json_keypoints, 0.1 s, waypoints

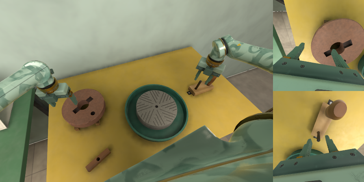R 364 -557 887, 0 1 -100, -86 -50 -1, 46. L 550 137 885, 0 0 -100, -35 -94 0, 92. Base. Head -27 54. Camera 118 -34 1406, 53 -27 -81, -45 -89 0
{"right": {"points": [363.2, -558.4, 1007.0, 392.2, -540.4, 887.4, 335.4, -573.4, 886.7]}, "left": {"points": [550.7, 136.1, 1005.0, 530.7, 84.1, 884.9, 569.8, 189.0, 885.1]}, "base": [0.0, 0.0, 0.000], "head": [-0.467, 0.938]}

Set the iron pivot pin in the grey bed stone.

{"right": {"points": [364.5, -557.7, 984.5, 392.9, -540.2, 864.6, 336.3, -573.4, 864.3]}, "left": {"points": [551.0, 136.0, 1005.4, 531.2, 84.2, 885.1, 570.1, 189.3, 885.6]}, "base": [-0.1, -0.1, 0.000]}
